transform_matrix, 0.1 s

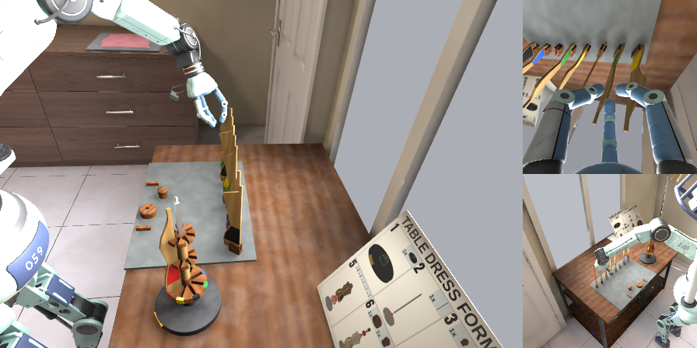R 480 418 217, 38 -22 -90, 48 88 -1, 21, tips 0 -18 147, 16 9 146, -16 9 147. Base. Camera 554 -508 717, 8 79 -61, 100 -4 7
matrix: -0.789 0.479 0.385 0.480 0.426 0.878 -0.220 0.418 -0.443 -0.009 -0.896 0.217; gripper: 0.021; thumb: 0.000 -0.018 0.147; index: 0.016 0.009 0.146; middle: -0.016 0.009 0.147
base: 0.000 0.000 0.000

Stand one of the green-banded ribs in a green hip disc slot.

matrix: -0.773 0.496 0.395 0.482 0.446 0.868 -0.218 0.431 -0.451 0.007 -0.892 0.207; gripper: 0.020; thumb: 0.000 -0.019 0.146; index: 0.016 0.010 0.147
